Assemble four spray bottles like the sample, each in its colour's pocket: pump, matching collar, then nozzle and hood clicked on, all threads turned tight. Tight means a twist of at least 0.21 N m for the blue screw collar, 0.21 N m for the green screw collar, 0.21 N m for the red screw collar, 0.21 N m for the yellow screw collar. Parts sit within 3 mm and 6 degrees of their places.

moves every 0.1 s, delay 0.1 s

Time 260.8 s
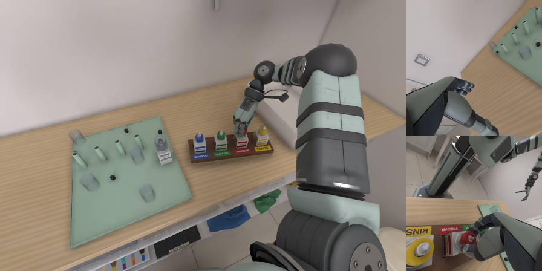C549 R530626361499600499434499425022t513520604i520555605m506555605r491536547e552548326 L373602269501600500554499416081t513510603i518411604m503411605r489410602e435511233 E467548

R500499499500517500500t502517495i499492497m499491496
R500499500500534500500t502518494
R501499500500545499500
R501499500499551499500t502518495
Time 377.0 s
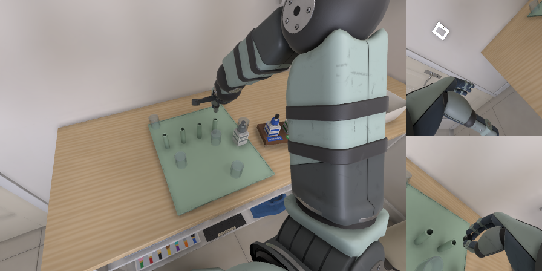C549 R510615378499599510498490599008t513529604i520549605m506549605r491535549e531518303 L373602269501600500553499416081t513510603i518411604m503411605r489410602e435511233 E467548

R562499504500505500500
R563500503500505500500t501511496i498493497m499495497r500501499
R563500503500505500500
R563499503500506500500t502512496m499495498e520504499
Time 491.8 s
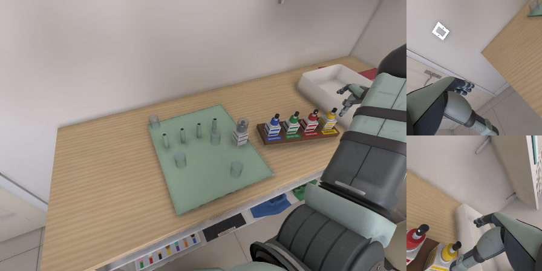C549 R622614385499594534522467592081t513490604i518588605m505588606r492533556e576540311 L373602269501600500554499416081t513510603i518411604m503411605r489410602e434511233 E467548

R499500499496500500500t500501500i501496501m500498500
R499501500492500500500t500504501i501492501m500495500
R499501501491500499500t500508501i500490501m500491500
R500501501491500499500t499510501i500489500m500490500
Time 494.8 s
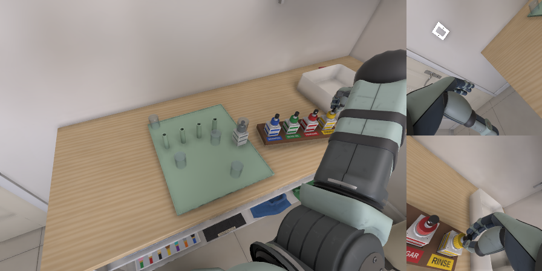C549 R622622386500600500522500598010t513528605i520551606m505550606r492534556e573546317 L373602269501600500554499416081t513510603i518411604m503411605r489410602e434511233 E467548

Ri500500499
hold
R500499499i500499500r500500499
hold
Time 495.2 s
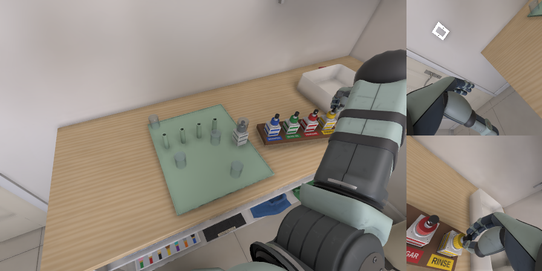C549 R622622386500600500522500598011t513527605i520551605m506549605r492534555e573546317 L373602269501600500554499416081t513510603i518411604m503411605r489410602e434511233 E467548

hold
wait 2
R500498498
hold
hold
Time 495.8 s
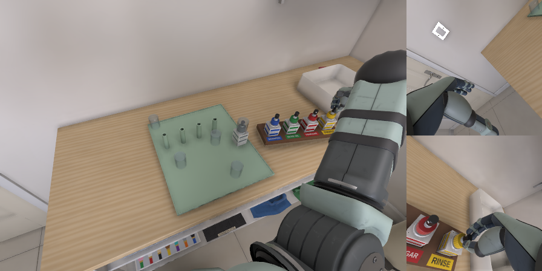C549 R622622385500600500522500598010t513527605i520551606m505550605r492534554e574547317 L373602269501600500554499416081t513510603i518411604m503411605r489410602e434511233 E467548

R499498499
hold
hold
hold
hold
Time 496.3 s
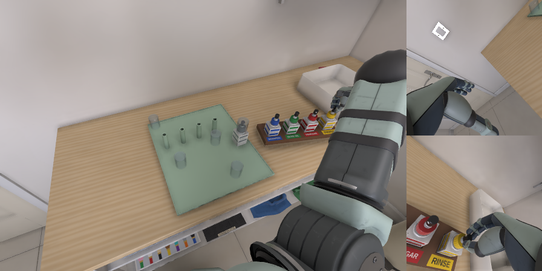C549 R622622386500600500522500598010t513527605i520551606m505550605r492534554e573546317 L373602269501600500554499416081t513510603i518411604m503411605r489410602e434511233 E467548

R500498498
R500497498
hold
hold
R499498499
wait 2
R500500498
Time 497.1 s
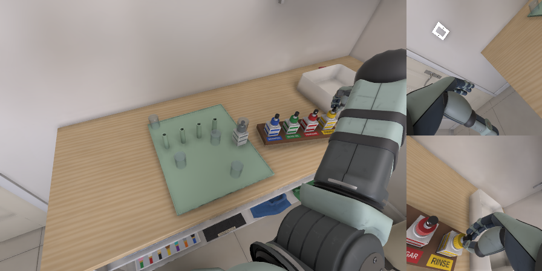C549 R622621386500600500522500598010t513527605i520551606m505550605r492534554e573546317 L373602269501600500554499416081t513510603i518411604m503411605r489410602e434511233 E467548

hold
R500501498
R500501499
hold
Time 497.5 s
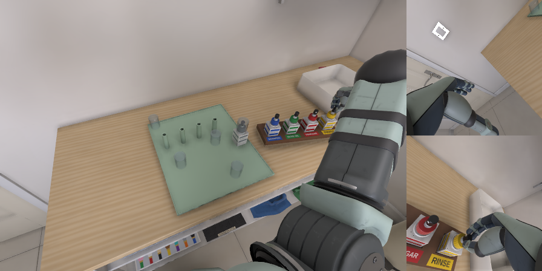C549 R622622385500600500522500598010t513527605i520551606m505550605r492534554e573546317 L373602269501600500554499416081t513510603i518411604m503411605r489410602e434511233 E467548

hold
Rt501502500m499500500
Rt500501500m499500500
Rt500499500i500501500m500501500
hold
Rt500499500i500502500m501501500
R499498498t500498500m500502500
R499492498t500497500i500504500m500504500
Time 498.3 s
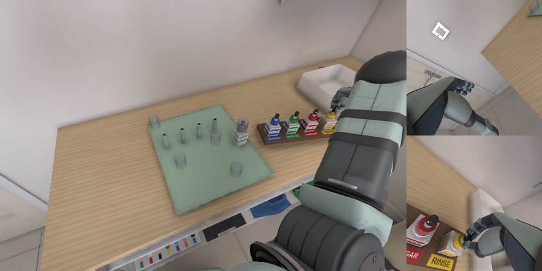C549 R622622386500600500522500598013t512526605i520552606m505551605r492534554e574547317 L373602269501600500554499416081t513510603i518411604m503411605r489410602e434511233 E467548

R498484498501500500500t500494500i500507500m500507500
R492480497504500500500t500494500m500507500r500500501
R485479495508500500500t500496500
R478485493512500501500
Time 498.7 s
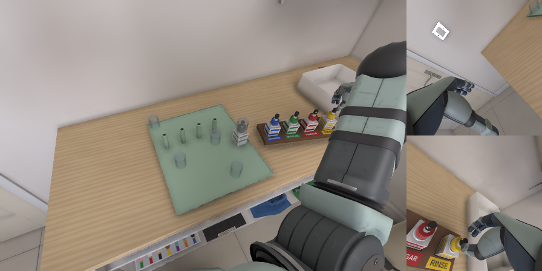C549 R619616385500600504522496597025t512520605i520558606m505558605r492534555e571543316 L373602269501600500554499416081t513510603i518411604m503411605r489410602e434511233 E467548

R473492491515500501500
R472498492515500501500
R473501493513500501500
R479503494511500501500
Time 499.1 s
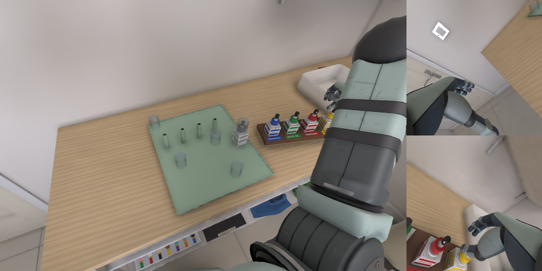C549 R609613383499597525522476595027t512520605i520559606m505559605r492534555e564534314 L373602269501600500554499416081t513510603i518411604m503411605r489410602e435511233 E467548

R485502495508500500500
R492501497504500500500
hold
hold
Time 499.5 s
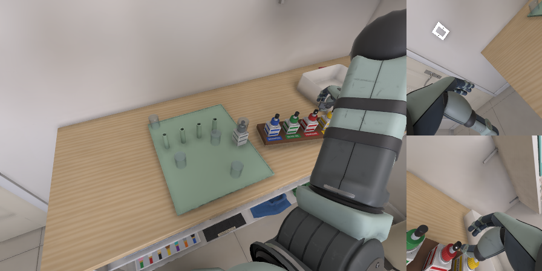C549 R603614382499594534523467592027t512520605i520559606m505559605r492534555e562532313 L373602269501600500554499416081t513510603i518411604m503411605r489410602e435511233 E467548

hold
Rt504501500i500504500m500501500
Rt524512498i501515500m500511503r500499506
Rt540529488i502538493m500535502r498505526
Rt540545474i502551481m499550494r496539545
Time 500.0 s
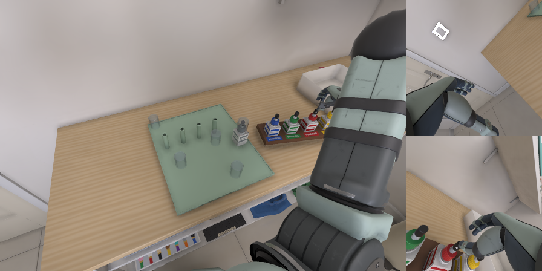C549 R603614382499594534523468592030t526525605i521568606m505565607r492533559e562532313 L373602269501600500554499416081t513510603i518411604m503411605r489410602e435511233 E467548

Rt519552463i501542479m498552482r491580526
Rt497543467i500521486r493578503
Ri500508493r499548486
Rt494509493i499500501m500504497r501513492
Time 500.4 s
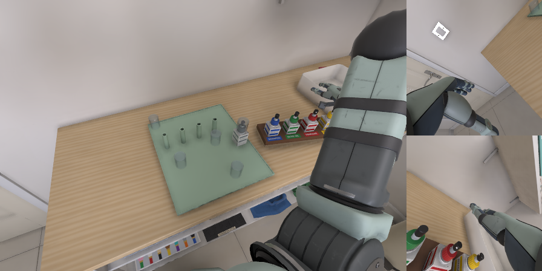C549 R603614382499594534523468592026t555580567i522615587m504622593r483609593e562532313 L373602269501600500554499416081t513510603i518411604m503411605r489410602e435511233 E467548

Rt498496504i494482514m499484510r501495503
Rt494483510i492454522m499444513r503461513
Rt484471510i493435517m501419486r506428496
Rt474463502i497443506m502433463r507430465
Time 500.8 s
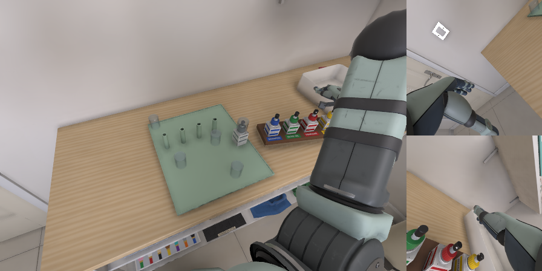C549 R603614382499594534523468592000t546576572i515588604m502587606r486592600e562532313 L373602269501600500554499416081t513510603i518411604m503411605r489410602e435511233 E467548

Rt477468495m503467462r505457459
Rt484479495i501485497r502488472
Rt492489497i501494498m500498494
Rt494497498m500500496r500500495
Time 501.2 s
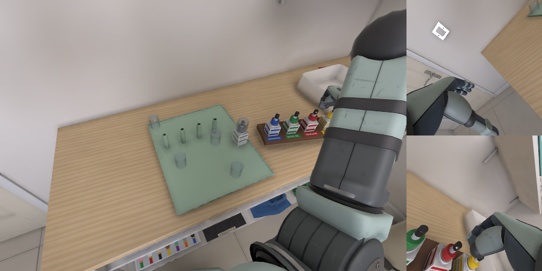C549 R603614382499594534523468592000t523540571i514542605m505536566r492533560e562532313 L373602269501600500554499416081t513510603i518411604m503411605r489410602e435511233 E467548

R499502498t497499499i500499500r500500496
R499507497t498500499
R500510498m500500499
R500510498t499500498
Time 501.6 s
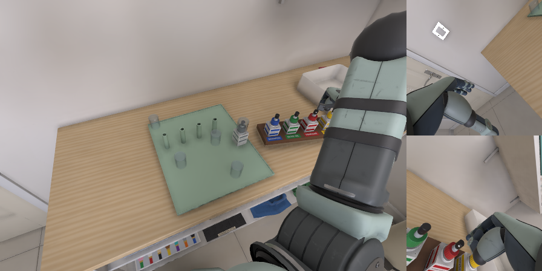C549 R603617382499594534523468592000t518537569i514540605m505537563r492533556e562532313 L373602269501600500554499416081t513510603i518411604m503411605r489410602e435511233 E467548

R500507499
R500504499
hold
R499500498
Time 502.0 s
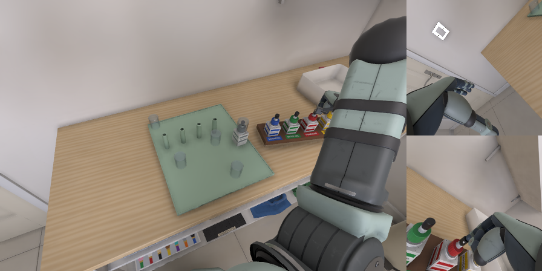C549 R603620382499594534523468592000t517537568i514540605m505536563r492533556e563534314 L373602269501600500553499416081t513510603i518411604m503411605r489410602e435511233 E467548

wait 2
R500499499
R500500499
R500502498
R500504498
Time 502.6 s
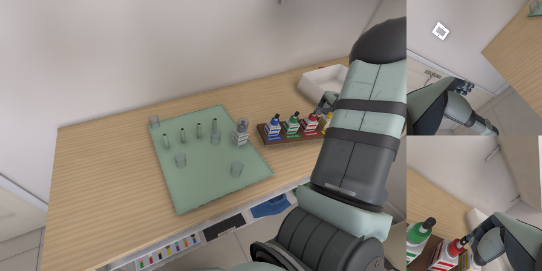C549 R603620382499594534523468592000t517537568i514540605m505536563r492533556e563534315 L373602269501600500554499416081t513510603i518411604m503411605r489410602e435511233 E467548

R500505497i500499500
R500506498i500499500
R501506498
hold
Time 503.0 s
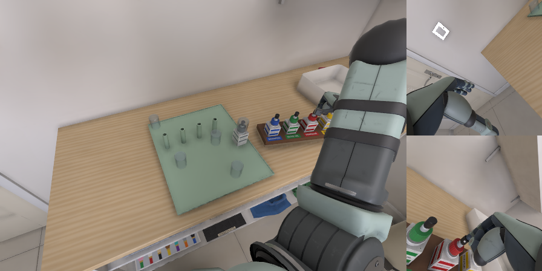C549 R603620382499594534522467592000t517537568i514542605m505536563r492533556e564535315 L373602269501600500554499416081t513510603i518411604m503411605r489410602e435511234 E467548

hold
hold
Ri500498499
R501507498
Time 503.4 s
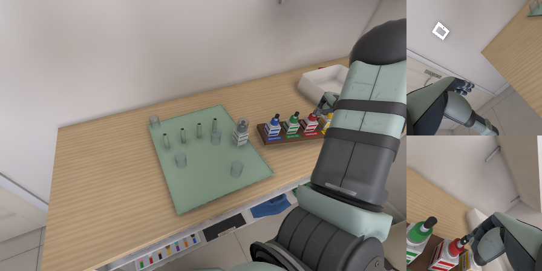C549 R603620382499594535522467592000t517537568i514542605m505536563r492533556e564535315 L373602269501600500553499416081t513510603i518411604m503411605r489410602e435511234 E467548

R501509498
R501510497
hold
hold
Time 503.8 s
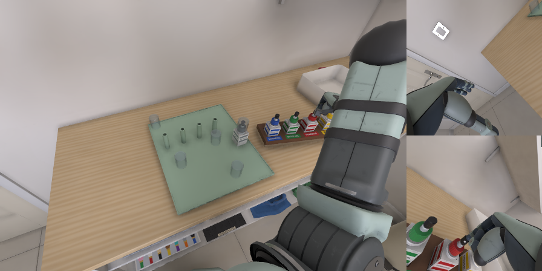C549 R603620383499594535522466591000t517537567i514541605m505536563r492533556e565535316 L373602269501600500554499416081t513510603i518411604m503411605r489410602e435511234 E467548

Ri500499500
hold
R500510497
R500510497i501496499
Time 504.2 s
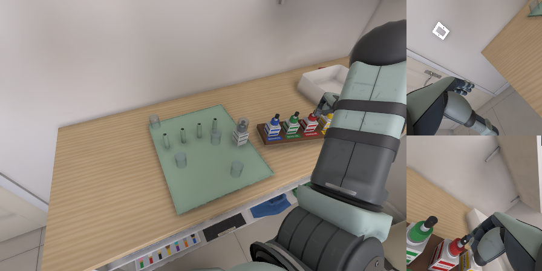C549 R603621383499594535522466591000t517537567i514542605m505536563r492533556e565535316 L373602269501600500554499416081t513510603i518411604m503411605r489410602e435511234 E467548

Ri501495498
Ri501494498
hold
Ri501494498
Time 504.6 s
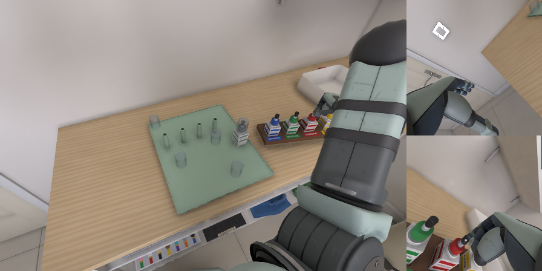C549 R603621383499594535522466591000t517537567i514544606m505536563r492533556e564535316 L373602269501600500554499416081t513510603i518411604m503411605r489410602e435511234 E467548

hold
Ri501493498
Ri501492497
hold
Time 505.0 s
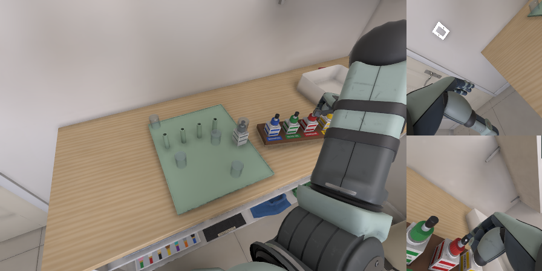C549 R603621383499594535522466591000t517537567i514544606m505536563r492533556e564535316 L373602269501600500554499416081t513510603i518411604m503411605r489410602e435511234 E467548

Ri502491497
Ri502489496
Ri502488496
Ri501490496
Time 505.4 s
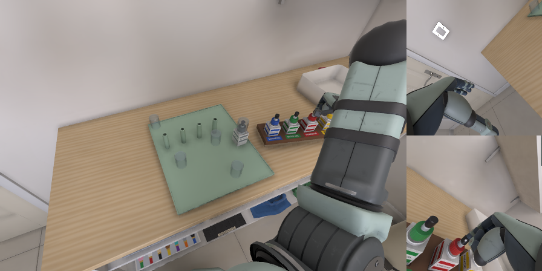C549 R603621383499594535522466591000t517537567i514544606m505536563r492533556e564535316 L373602269501600500554499416081t513510603i518411604m503411605r489410602e435511234 E467548

Ri502489496
Ri502488495
hold
hold
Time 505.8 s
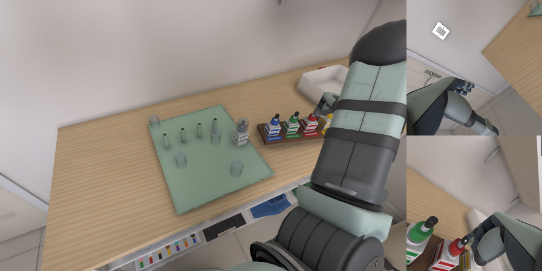C549 R603621383499593536522466591000t517537567i514542605m505536563r492533556e564535316 L373602269501600500554499416081t513510603i518411604m503411605r489410602e435511234 E467548

Ri502488495
hold
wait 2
Ri502487495
hold
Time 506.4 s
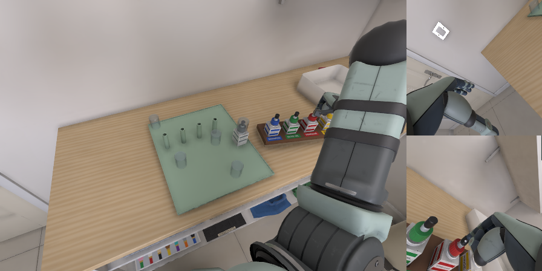C549 R603621383499593536522465591000t517537567i514542605m505536563r492533556e564535316 L373602269501600500554499416081t513510603i518411604m503411605r489410602e435511234 E467548

Ri502486494
hold
R502510496
hold
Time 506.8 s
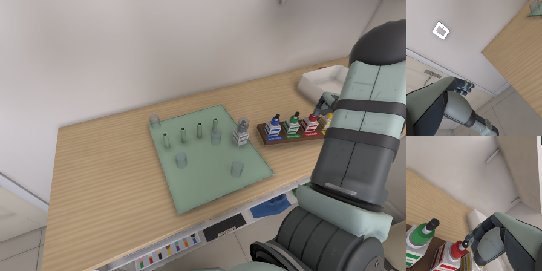C549 R603620383499593536522466591000t517537567i515537603m505536563r492533556e565535316 L373603269501600500554499416081t513510603i518411604m503411605r489410602e436511234 E467548

hold
Ri501493497
Ri501494497
hold
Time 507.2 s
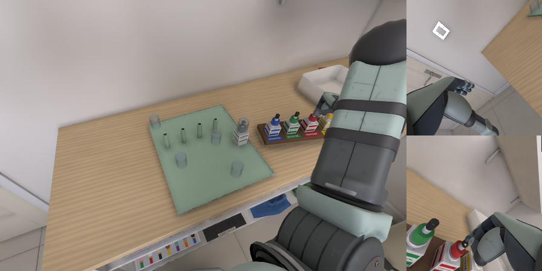C549 R603620383499594535522466591000t517537567i516536603m505536563r492533556e565535316 L373602269501600500554499416081t513510603i518411604m503411605r489410602e435511234 E467548

Ri499496498
Ri499495498
Ri499497499
Ri500498499
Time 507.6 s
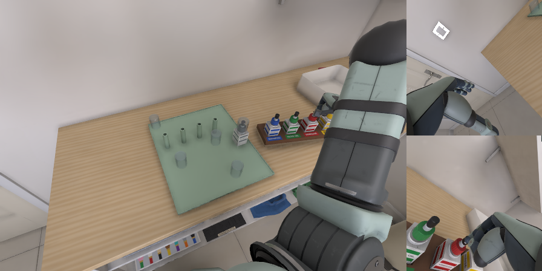C549 R603621382499594535522466591000t517535568i516532602m505536563r492533556e565535316 L373602269501600500554499416081t513510603i518411604m503411605r489410602e435511234 E467548

Ri499500500
Ri499502501
hold
Ri500502501
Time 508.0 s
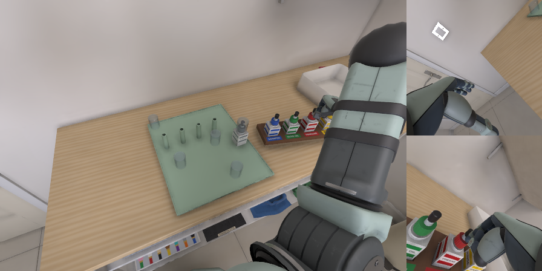C549 R603624381499594533523468592000t517536568i515536603m505536563r492533556e564536315 L373602269501600500553499416081t513510603i518411604m503411605r489410602e435511233 E467548

Ri500502501
hold
Ri499502501
hold
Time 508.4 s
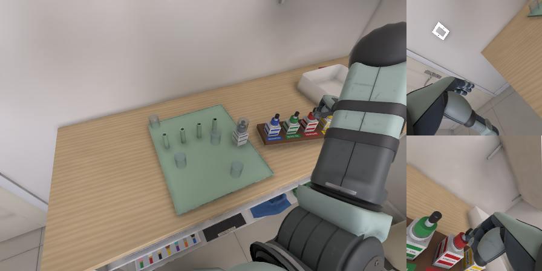C549 R603623381499594534523468592000t517537568i515538604m505536563r492533556e565536315 L373602269501600500554499416081t513510603i518411604m503411605r489410602e435511233 E467548

Ri499502501
hold
Ri500502501
hold
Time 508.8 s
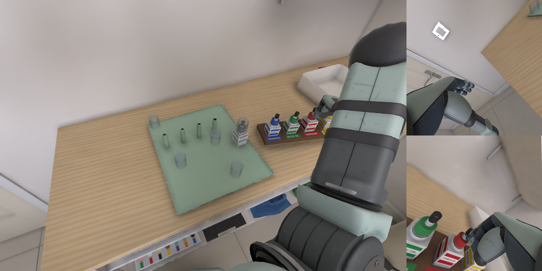C549 R603623381499594534523468592000t517537568i515539604m505536563r492533556e565536315 L373602269501600500554499416081t513510603i518411604m503411605r489410602e435511233 E467548

Ri500502501
hold
Ri499503501
hold
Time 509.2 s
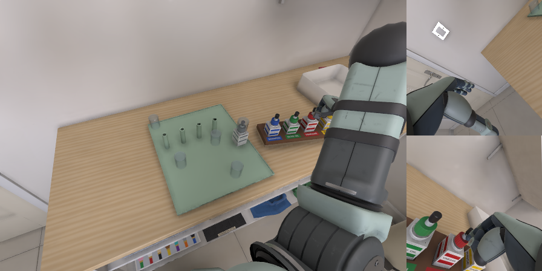C549 R603623381499594534523468592000t517537567i515539604m505536563r492533556e565536315 L373602269501600500554499416081t513510603i518411604m503411605r489410602e435511233 E467548

R500499497
R499499495
R499498493
R500497493i500499500
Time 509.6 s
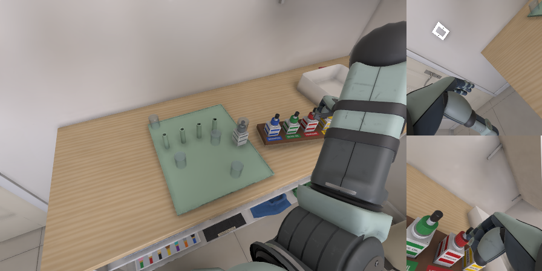C549 R603623380499594534523468592000t517537567i514542605m505536563r492533556e564536315 L373602269501600500554499416081t513510603i518411604m503411605r489410602e435511233 E467548

R500496493
R499495493
R499491494
R500487496
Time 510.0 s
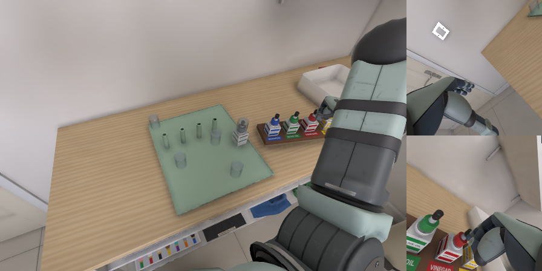C549 R603622378499594534523467592000t517537567i514541605m505536563r492533556e564534314 L373602269501600500554499416081t513510603i518411604m503411605r489410602e435511233 E467548

R500485499
R500484501
R500488501
R500495500
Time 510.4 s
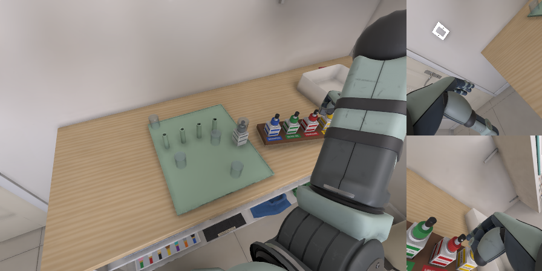C549 R603616378499594534523467592000t517537567i514541605m505536563r492533556e562531313 L373602269501600500554499416081t513510603i518411604m503411605r489410602e435511233 E467548

hold
hold
hold
Rt500500505i500505502m500500502
Rt499496521i500520504m499502515
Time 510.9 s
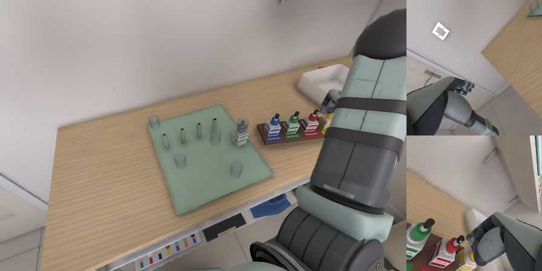C549 R603615378499594534523468592000t517537567i514541605m505536563r492533556e562531312 L373602269501600500554499416081t513510603i518411604m503411605r489410602e435511233 E467548

Rt497477534i500536502m499518533
Rt496457531i503541499m500538539
Rt497459517i505531496m501548527
Rt498471502i503518496m501534510
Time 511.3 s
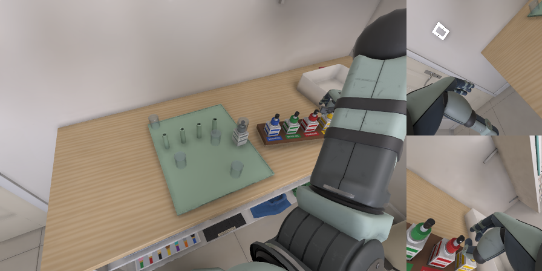C549 R603615378499594534523468592030t515519601i515571608m504551595r492533556e562531312 L373602269501600500554499416081t513510603i518411604m503411605r489410602e435511233 E467548

Ri503508498m501521501
hold
hold
Rt500499500
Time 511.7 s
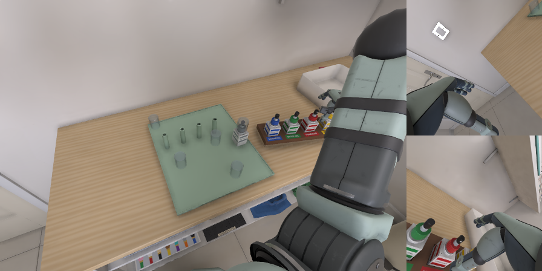C549 R603615378499594534523468592081t513490603i519588605m505588606r492533556e562531312 L373602269501600500554499416081t513510603i518411604m503411605r489410602e435511233 E467548

hold
hold
hold
R500499500497500500500t500501501i500497501m500499500
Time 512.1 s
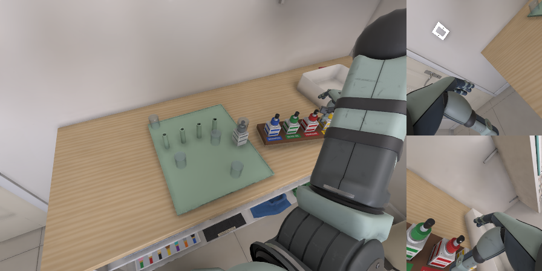C549 R603615378499594534523468592081t513489603i520589604m505590606r492533556e562531312 L373602269501600500554499416081t513510603i518411604m503411605r489410602e435511233 E467548

R500500502494500500500t500504501i500494501m500496499
R499500503493500499500t500506502i500494501m500495500
R499500503492500499500t500506501i500495500m500496500
R500500503492500500500i500496500m500495500
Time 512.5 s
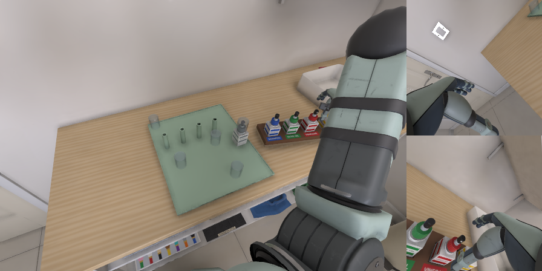C549 R603616379499597525522475594078t513493604i519583606m505586605r492533556e560531313 L373602269501600500554499416081t513510603i518411604m503411605r489410602e435511233 E467548

R500500502492500500500i500496500m500495500
R500500502493500499500i501496500m500495500
R499500503493500499500i501496500m500495500
R499500503492500500500i500496500m500495500
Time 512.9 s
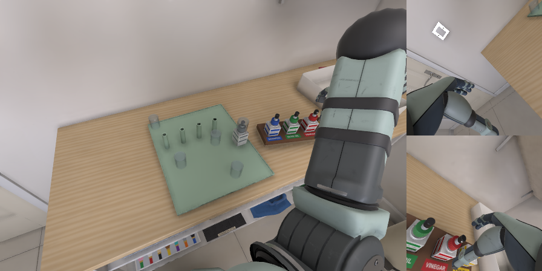C549 R603617381500599514522486597069t513497605i520578605m505580605r492533556e557532315 L373602269501600500554499416081t513510603i518411604m503411605r489410602e435511233 E467548

R500500502492500500500t500502499i500496500m500495500
R500501502493500500500t500504500i500496500m500495500
R500501502493500499500t500505500i500496500m500495500
Rt500505500i500496500m500495500
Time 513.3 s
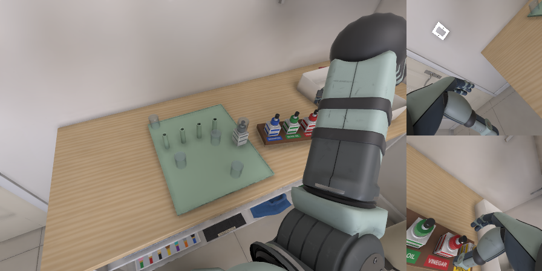C549 R603617382500600502522498597061t513499605i520573605m505574605r492533556e556534317 L373602269501600500553499416081t513510603i518411604m503411605r489410602e435511233 E467548

R499499500499500500500t500504500i500495500m500495500
Rt500504500i500495500m500495500
Rt500504500i500495500m500495500
Rt500505500i500495500m500495500
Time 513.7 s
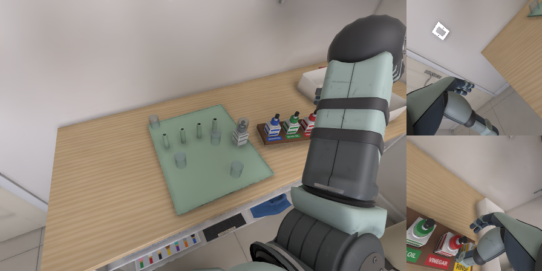C549 R603618382500600500522500598051t513505605i520567605m505568605r492533556e556535317 L373602269501600500553499416081t513510603i518411604m503411605r489410602e435511233 E467548

Rt500504500i500495500m500495500
Rt500505500i500495500m500495500
Rt500505500i500494500m500495500
Rt500505500i500494500m500495500
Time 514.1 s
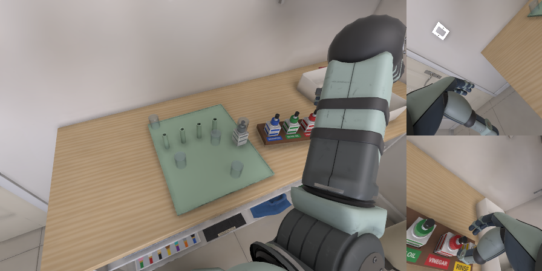C549 R603618382500600500522500598039t513510605i520561606m505562605r492533556e556535317 L373602269501600500554499416081t513510603i518411604m503411605r489410602e435511233 E467548

Rt500505500i500494500m500495500
Rt500505500i500494500m500495500
Rt500505500i500494500m500495500
Rt500505500i500494500m500495500
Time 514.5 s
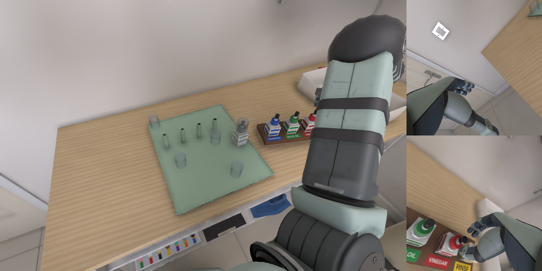C549 R603618382500600500522500598027t513516605i520554606m505556605r492533556e556535317 L373602269501600500554499416081t513510603i518411604m503411605r489410602e435511233 E467548

Rt500505500i500494500m500495500
Rt500506500i500494500m500495500
Rt500506500i500494500m500495500
Rt500506500i500494500m500495500
